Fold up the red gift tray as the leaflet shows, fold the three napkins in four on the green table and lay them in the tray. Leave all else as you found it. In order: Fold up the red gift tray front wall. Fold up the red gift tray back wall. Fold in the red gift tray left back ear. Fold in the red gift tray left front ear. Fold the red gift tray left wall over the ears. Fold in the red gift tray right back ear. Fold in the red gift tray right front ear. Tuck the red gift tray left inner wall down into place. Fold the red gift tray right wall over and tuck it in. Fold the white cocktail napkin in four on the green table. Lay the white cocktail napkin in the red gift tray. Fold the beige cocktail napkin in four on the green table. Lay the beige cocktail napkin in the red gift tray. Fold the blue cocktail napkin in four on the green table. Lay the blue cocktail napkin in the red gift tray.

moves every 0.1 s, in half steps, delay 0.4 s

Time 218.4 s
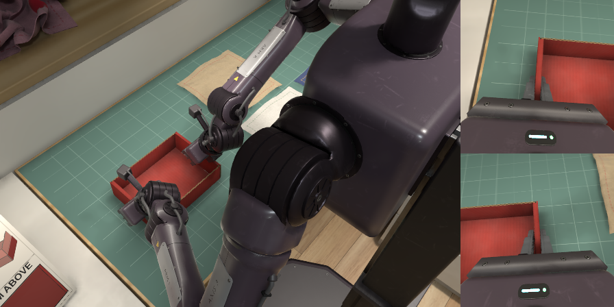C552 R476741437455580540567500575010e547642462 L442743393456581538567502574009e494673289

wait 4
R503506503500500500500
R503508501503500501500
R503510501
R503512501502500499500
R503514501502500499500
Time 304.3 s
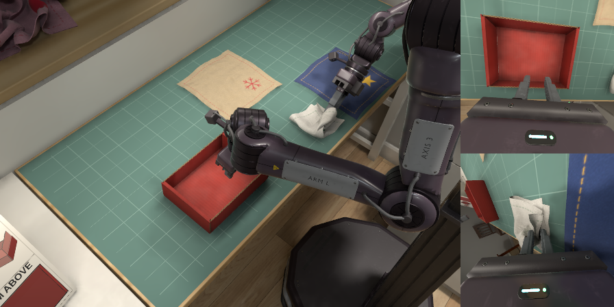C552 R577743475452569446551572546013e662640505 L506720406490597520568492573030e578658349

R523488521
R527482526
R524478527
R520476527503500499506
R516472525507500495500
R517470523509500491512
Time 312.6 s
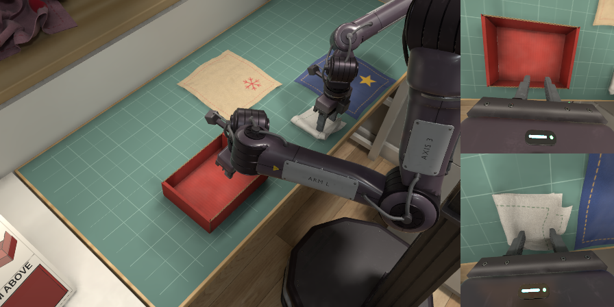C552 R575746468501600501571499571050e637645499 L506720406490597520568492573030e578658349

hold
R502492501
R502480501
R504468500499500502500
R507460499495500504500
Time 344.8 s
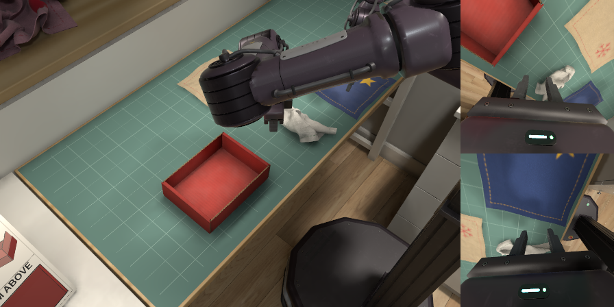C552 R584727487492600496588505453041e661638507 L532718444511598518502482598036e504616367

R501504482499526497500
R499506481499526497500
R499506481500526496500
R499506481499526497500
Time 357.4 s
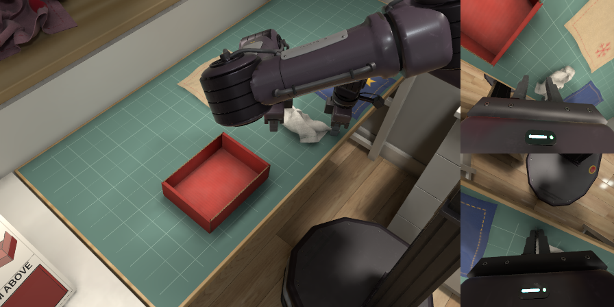C552 R580747461500600500480500402005e654655483 L532719444511598518502482598036e504616368

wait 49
R501502494
R501500494
hold
hold
R502498496
hold
hold
R502498501
hold
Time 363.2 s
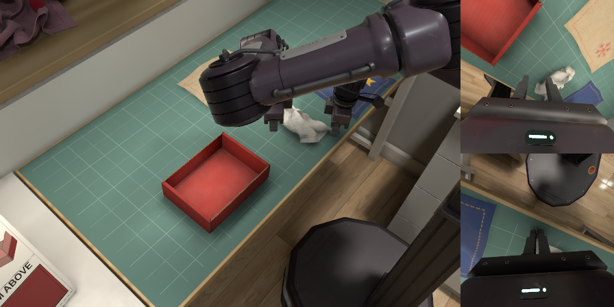C552 R580747460500600500480500402005e654656483 L532719444511598518502482598036e504616368

hold
hold
hold
hold
R502500501
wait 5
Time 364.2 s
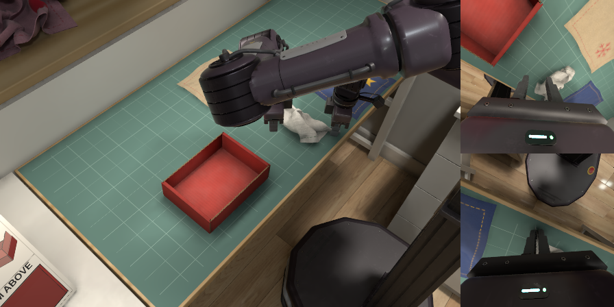C552 R580747460500600499480499402005e654656483 L532719444511598518502482598036e504616368

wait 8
R502492501
R502484501500498500500
R501472503497494501500
R499460506495492504500
R498452508495490504500
R497448510494486506500
R493438512494480508500
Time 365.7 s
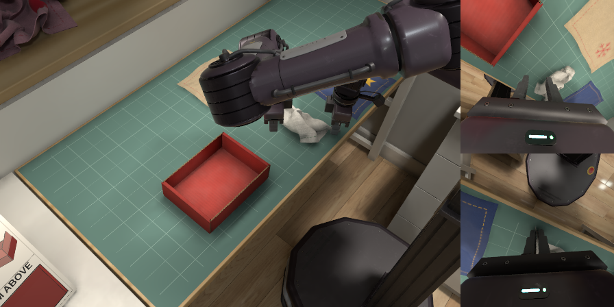C552 R580744460500600499481499402005e655655483 L532719444511598518502482598036e504616368

R491432516493476510500
R489426517492472511500e492486532
R491422518493470512500e486474556
R491422518493470512500e485464567
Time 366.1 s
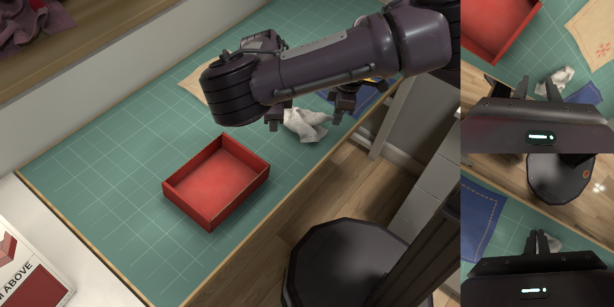C552 R579735462497600495489495401005e657655484 L532719444511598518502482598036e504616368

R490422515493470512500e484452573
R492424511493472512500e486444572
R494426511494474511500e490444565
R494426511494476511500e494444558
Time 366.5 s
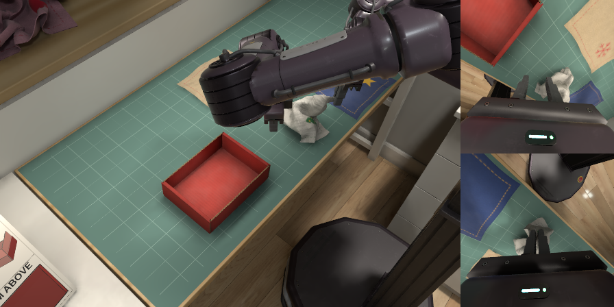C552 R576716466489599488514489402005e656649495 L532719444511598518502482598036e504616368

R494424511495476513500e497444553
R493426510494476515500e502442547
R494424508494476515500e504438543
R495424509497476514500e504436539
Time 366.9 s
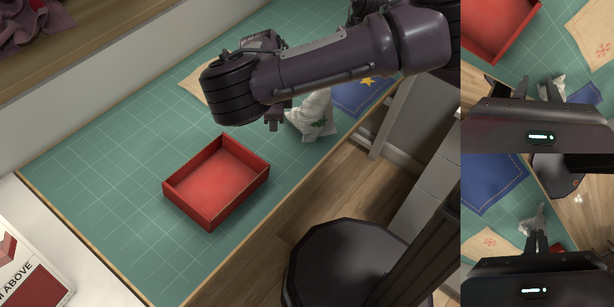C552 R574701469484597481533487406005e654640506 L532719444511598518502482598036e504616368

R494428506497478514500e507440533
R495440504496482512500e506448526
R496456503497488510500e508460518
R500478500e502478508
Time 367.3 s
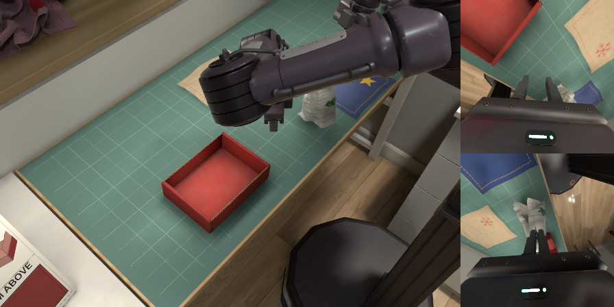C552 R572682472477593473553489416005e656623519 L532719444511598518502482598036e504616368

R501494498
hold
hold
hold
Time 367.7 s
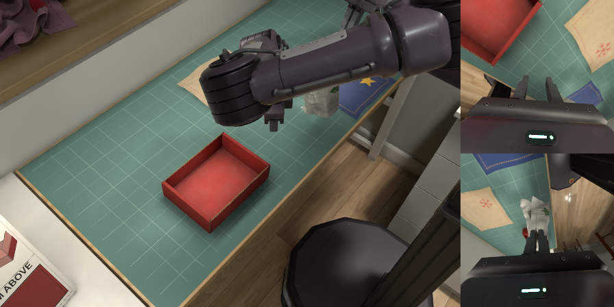C552 R571671473472591469563493423005e657614523 L532719444511598518502482598036e504616368

hold
hold
hold
hold
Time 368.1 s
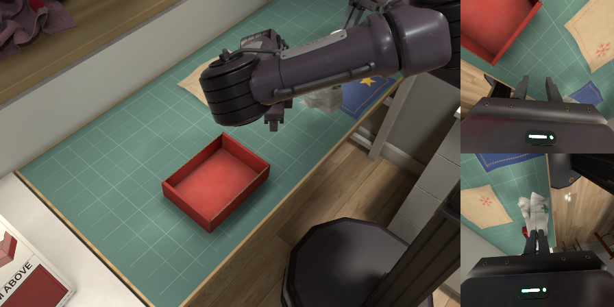C552 R571671473472591468563492423005e657614523 L532719444511598518502482598036e504616368

hold
hold
hold
hold
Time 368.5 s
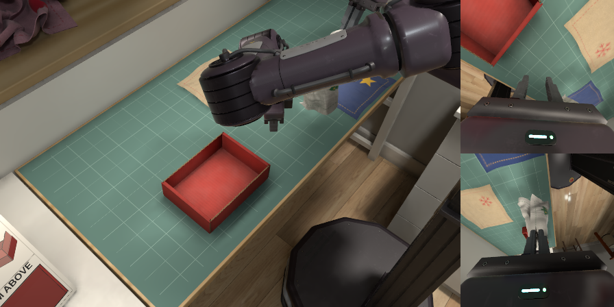C552 R571671473472591468563492423005e657614523 L532719444511598518502482598036e504616368

hold
hold
hold
hold
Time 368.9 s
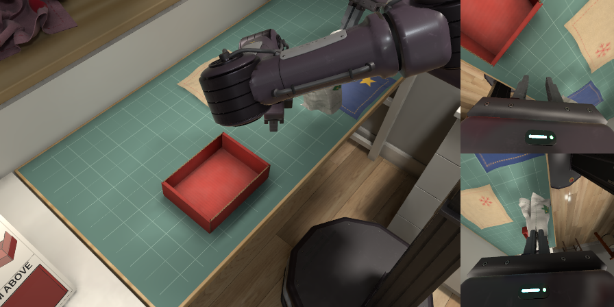C552 R571671473472591468563492423005e657614523 L532719444511598518502482598036e504616368

hold
hold
hold
hold
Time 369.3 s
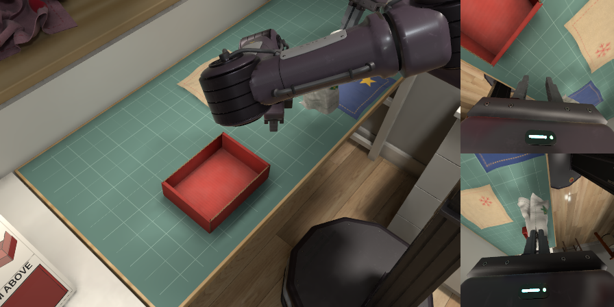C552 R571671473472591468563492423005e657614523 L532719444511598518502482598036e504616368

hold
hold
hold
hold
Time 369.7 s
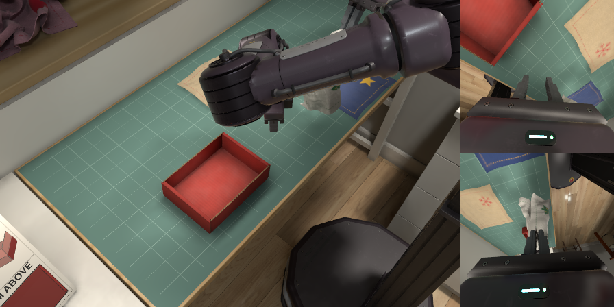C552 R571671473472591468563492423005e657614523 L532719444511598518502482598036e504616368

hold
hold
hold
hold
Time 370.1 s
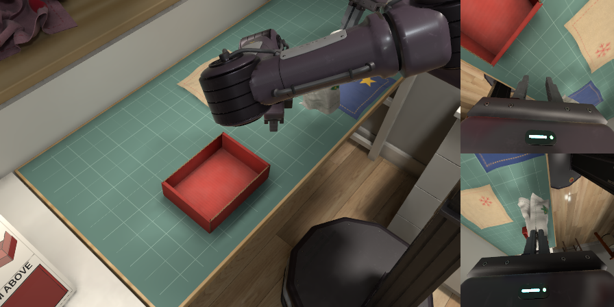C552 R571671473472591468563492423005e657614523 L532719444511598518502482598036e504616368

hold
hold
hold
hold
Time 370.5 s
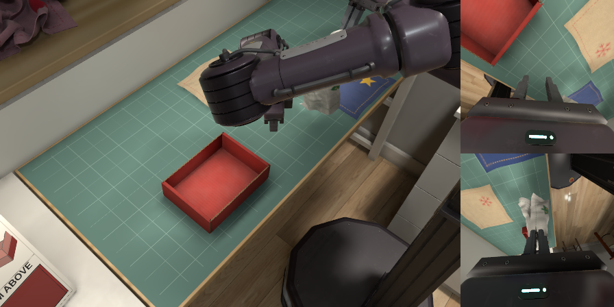C552 R571671473472591468563492423005e657614523 L532719444511598518502482598036e504616368

hold
hold
hold
R503498499503492504500 L503498499501498498500
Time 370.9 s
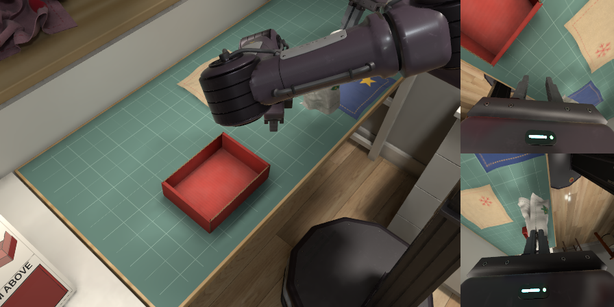C552 R571671473472591468563492423005e657614523 L532719444511598518502482598036e504616368

R501498498504484505500e493488505 L503496499500496496500
R501498498508476506500e493478510 L504494497501494494500
R501498498510470510500e494480508 L505494496504490493503
R502498496509468512500 L506496497504490493500
R502496496509468512500 L506494497502490492500
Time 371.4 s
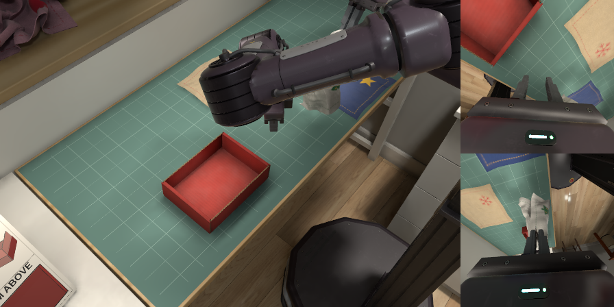C552 R571671473472591468565493424005e658614523 L532719444511598518502481598036e504616367

R501496498509468512500 L507492499502490492500
R501498498510468510500 L504494500503490495500
R499498497510468510500 L505496498503490495500
R500498496509468512495 L508494498502492492500
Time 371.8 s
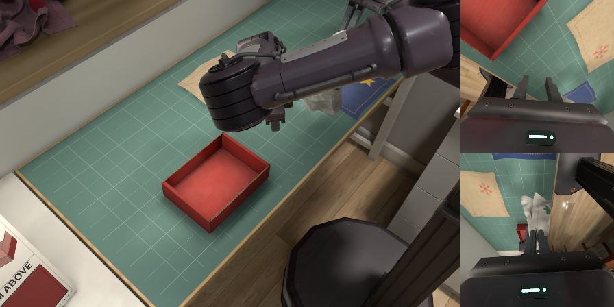C552 R571670473473591468582504442004e657610525 L533718444516596521493480598037e504616364

R502498496509468512500 L508494498502492492500
R501496498509468512500 L507494499502490492503
R499496497509468512500e494490503 L507494499502490492500
R499498497509468512500 L507494499502490492504
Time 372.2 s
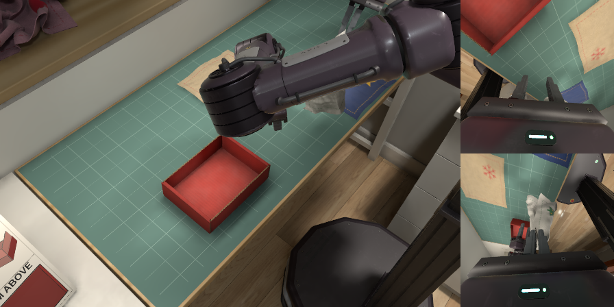C552 R571670473473591469593515465004e656610525 L534716444519595524485479597039e504616362

R501498498509468512500 L507494499502492492500
R502496496509468512500 L507494499502492492500
R500496496511468513500 L507494499502490492500
R499498497511468513500 L507494499504490493500
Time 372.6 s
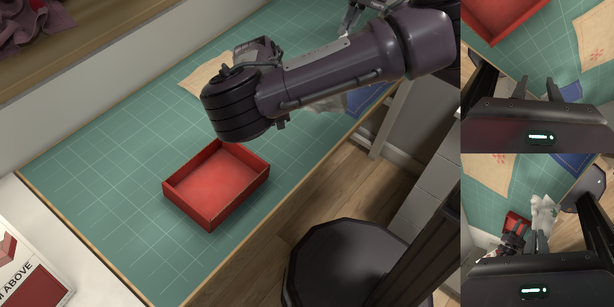C552 R571670472473591469596525487003e656609525 L535715444523594527478479595039e504616360

R499498497509468512500 L507494499504492493500
R500496496509468512500 L507494499502492492503e499496497
R502496496509468512500 L507494499500490491500
R502498496509468512500 L507494499502490492500
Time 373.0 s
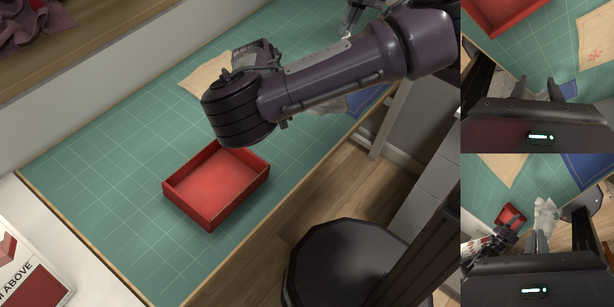C552 R570669472472591469593533514003e656608525 L536714444527592530469479593043e505616358

R500498496509468512500 L507494499502492492500
R500496496509468512500 L508494498502492492500
R499496497509468514500 L509494500502492492500
R499498497509468514500 L509494500502490492500
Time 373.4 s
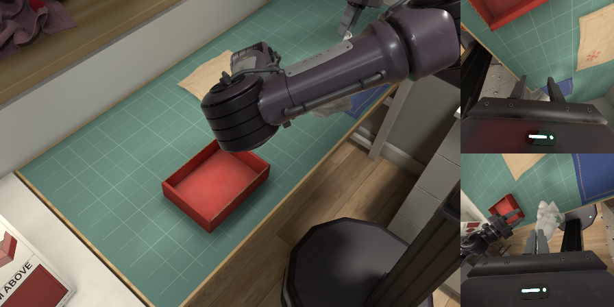C552 R570669472472591469583540539003e656607526 L538713444530589533462480590043e505616356

R500498496509468512500 L509494500502490492500
R499498497509470512500 L509494500500492491500
R499498497509470514500 L508494502500492491500
R499498497509468514500 L508494502502492492503
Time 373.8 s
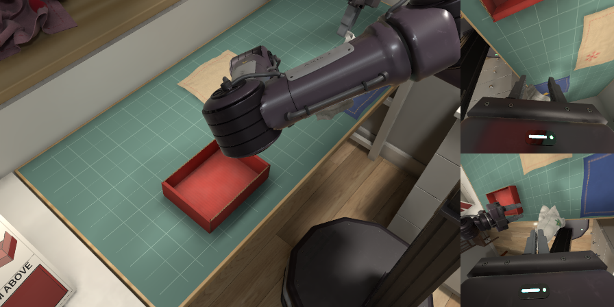C552 R569668471471590468564544563003e656607526 L539712444534587537454481587046e506616353

R500498496509468512500 L511494501502492492500
R500498496511468513500 L511494501502492492500
R500498496510468515500 L509494500500492491500
R498498495509470514500 L508492502500492491500
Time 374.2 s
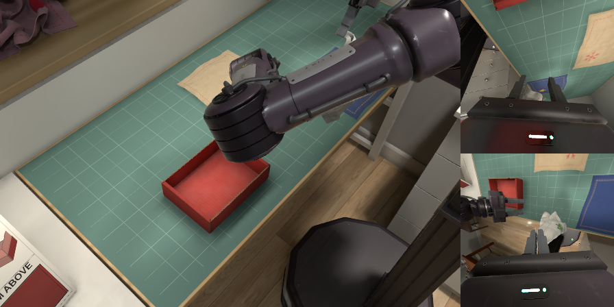C552 R569668471470590467545544578003e656607526 L540711445536584539447484583046e506616352

R498498495509470514500 L510492503503492490500
R497498496510468515500 L512494504503492490500
R500500496510468515500 L512496502500492491500
R500500496510470515500 L512494504500492491500
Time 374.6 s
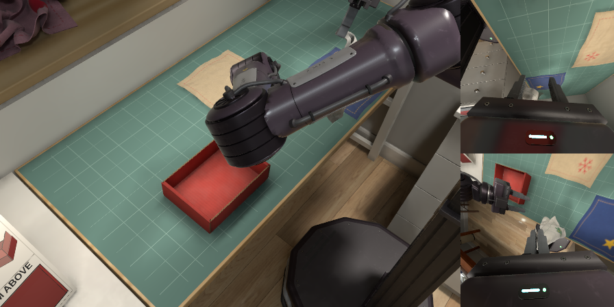C552 R569668470469589467520540589003e656606526 L542710445539582543441487580049e507617350

R498498495509470514500 L510492503500492491500
R498498495509468514500 L510494503502492492500
R498500495510468515500e492490502 L512494504503492490500
R498500495510470515500 L512494504501492489500
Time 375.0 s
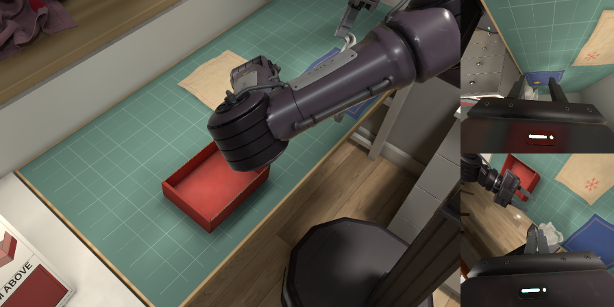C552 R568668469468588465493534594003e656606526 L544709446542578546435490576049e508617349

R498498495510470515500 L510494503500492491500
R500498496509470514500 L511494501500492491500
R500498496508476511500 L511494501502494492500
R500498496507482508500 L508496502501496494500
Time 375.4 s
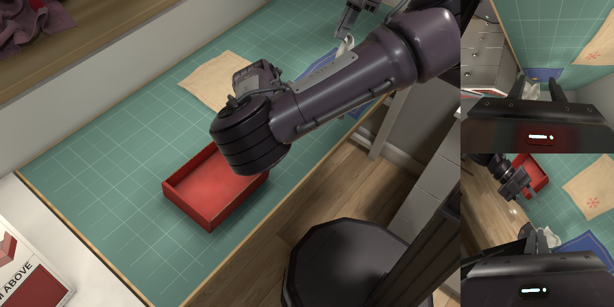C552 R567668469467587464467525591003e656605526 L546708447545574550430494571049e508618347

hold
hold
hold
hold
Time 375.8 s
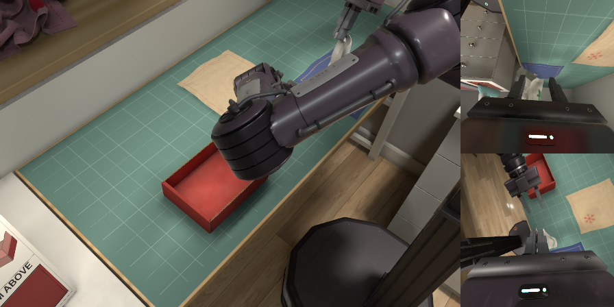C552 R566668468466587463447515583003e656605526 L548706448547571553426499567049e509619346

hold
R501500498
hold
R503500499500498500500
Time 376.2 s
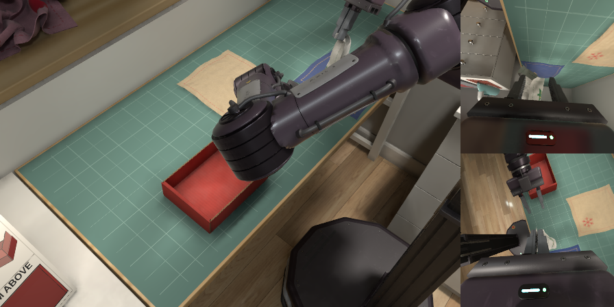C552 R566668468466586463443512581003e656605526 L549706448548570553425500567049e509619346

R503498499
hold
hold
hold
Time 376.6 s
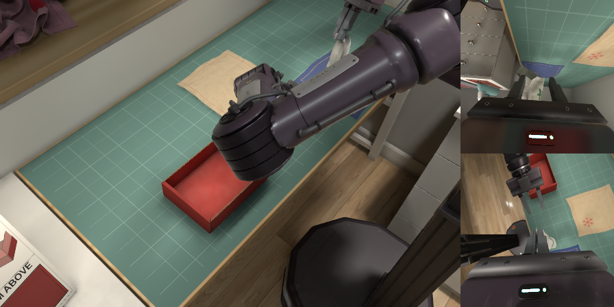C552 R566668467466586463443512581003e656605526 L549706448548570553425500567049e509619346

hold
hold
hold
hold
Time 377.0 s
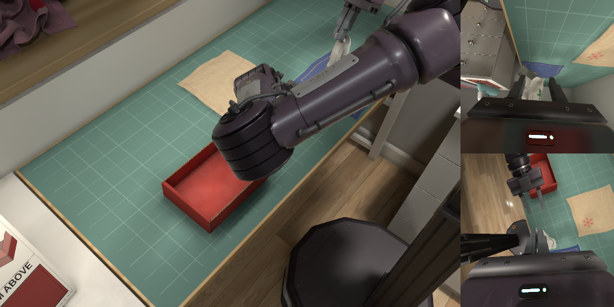C552 R566668468466586463443513581003e656605526 L549706448548570553425500567049e509619346

hold
hold
hold
L502500501505504503500
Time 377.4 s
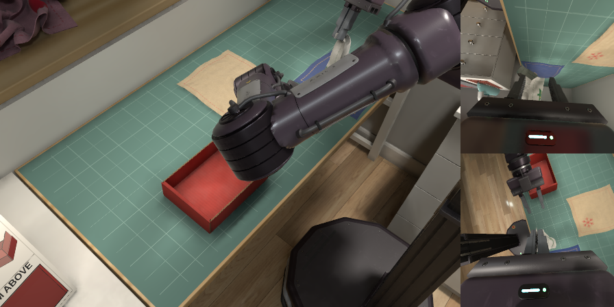C552 R566668468466586463443513581003e656605526 L549706448548570553425500567049e509619346

L504502502512508504500
L506506501516512504500
L505510503520516506497
L507510504521516507500
L506508506521516507500
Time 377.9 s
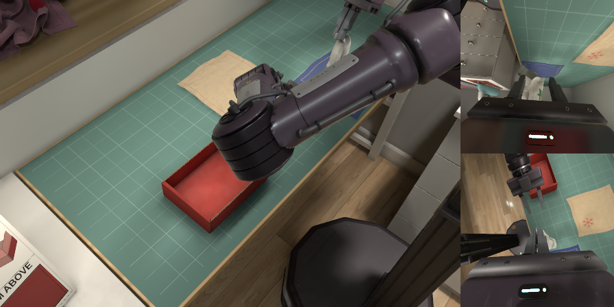C552 R566668468466586463443513581003e656605526 L549707448548569554427498568049e509619346

L508508506523516508500
L508508506523516508497
L509508505522514510500e499506515
L509506505522514510500
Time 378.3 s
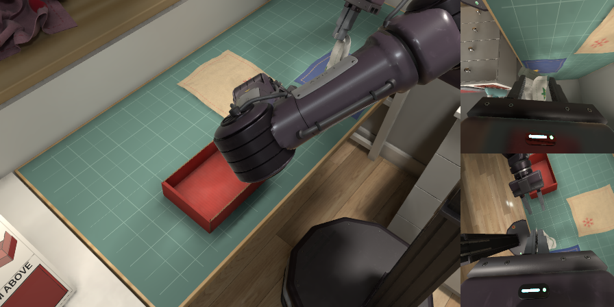C552 R566668468466586463443513581003e656605526 L550709449551564557434486574049e510621347

L508506506522514510500
L510508507520514509497
L510508507520514509500
L510506507524514511500
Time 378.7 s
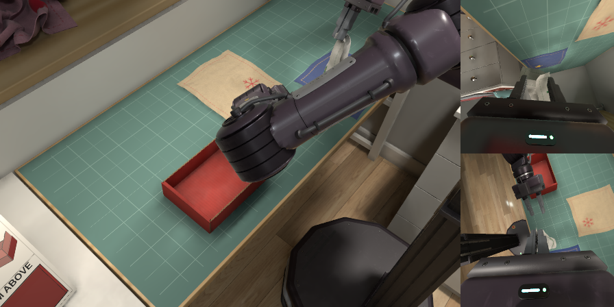C552 R566668468466586463443513581003e656605526 L551711451555557561445469578043e510622348

L510506507526512511500
L510506510527512512496
L512506511528514515500
L512506511528514515500
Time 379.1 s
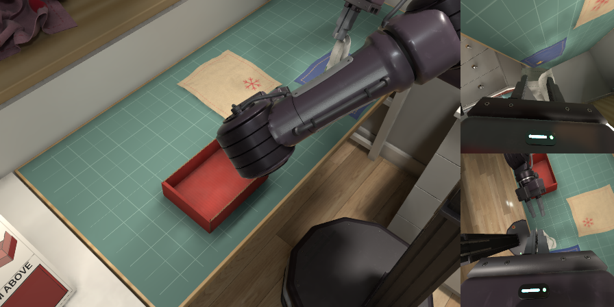C552 R566668468466587463443513581003e656605526 L553712453558550564457453577040e511625351

L514504512526512514500
L514504512525510513500
L516504513521510511500
L514504512516508509500
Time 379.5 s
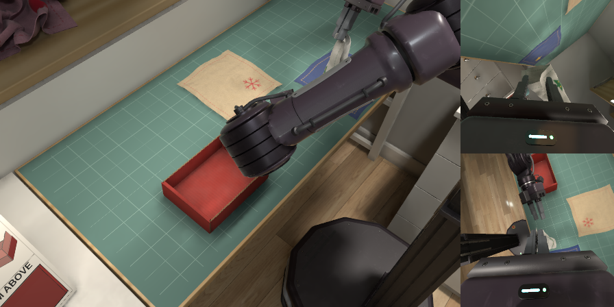C552 R566668468466586463443513581003e656605526 L555714455561542568472431567036e512629355

L513500514511504506500
L516500513504502505500
L517498516503502504500
L515498515
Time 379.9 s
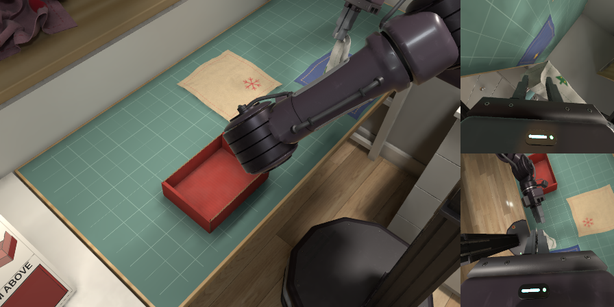C552 R566668468466586463443513581003e656605526 L558715458562536569483419557036e513631357

L517498516502500501500
L518498517502500501500
L517498518501500503500
L517498518
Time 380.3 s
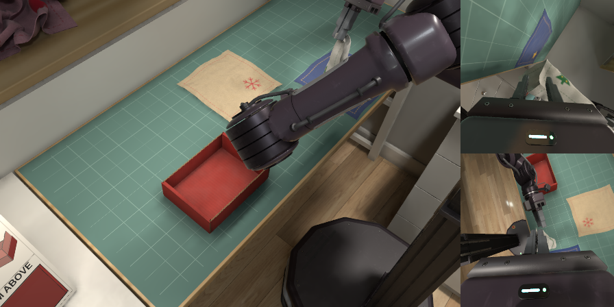C552 R566668468466586463443513581003e656605526 L561716462563534570488416552036e514633361

L515498515502500501500
L510498507
L507498504
hold
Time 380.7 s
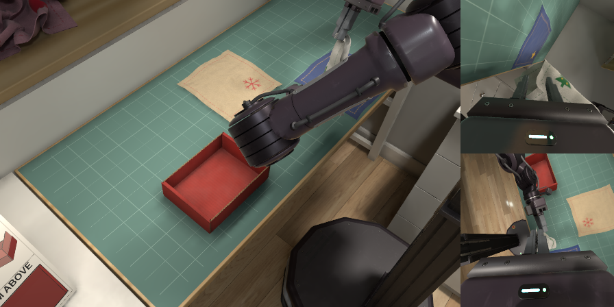C552 R566668468466586463443513581003e656605526 L565715466563534570489415552036e515635364

hold
hold
hold
hold
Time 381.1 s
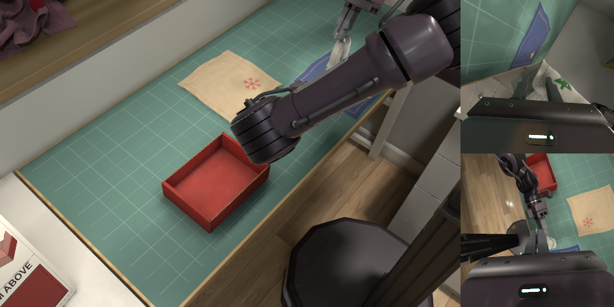C552 R566668468466586463443513581003e656605526 L567715468563534570489415551036e516636365

L501498498500500500464
hold
hold
hold
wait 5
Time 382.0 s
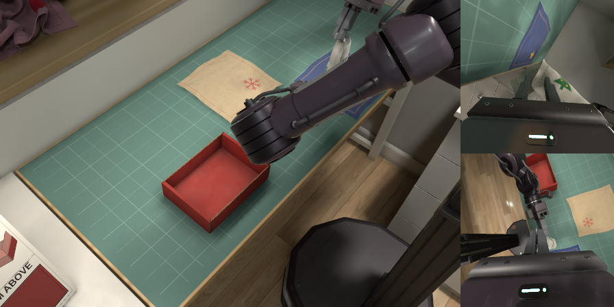C552 R566668468466586463443513581003e656605526 L567715468563534570489415551022e516635365

hold
hold
hold
hold
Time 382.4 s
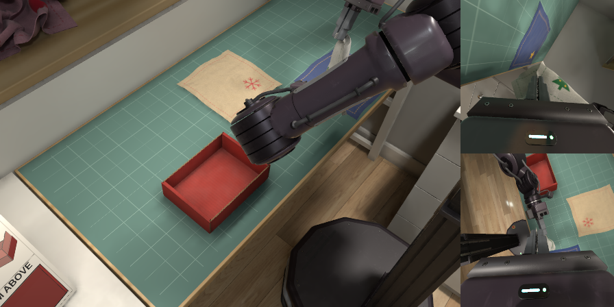C552 R566668468466586463443513581003e656605526 L567715468563534570489415551002e516635365

R503502499501498503500 L495496493496498495500
R504506500500496504500 L488494484490496493500
R507510499497496505500 L482490474486494488500
R509510500496494507500 L478486470482492483500
